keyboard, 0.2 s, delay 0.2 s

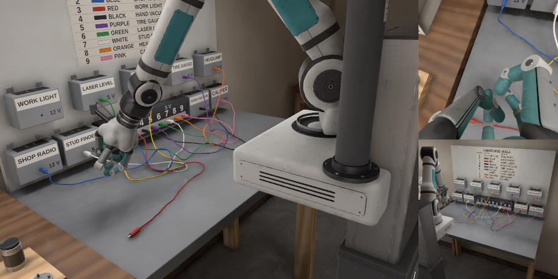R -306 392 856, -57 82 7, 81 54 24, 30, tips 0 28 99, 25 -8 108, 12 16 146, -12 16 146, -25 -8 109. Base. Camera 526, -2 36 93, 100 5 0

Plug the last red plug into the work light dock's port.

> d17 f2 s16 k1 q8 j1
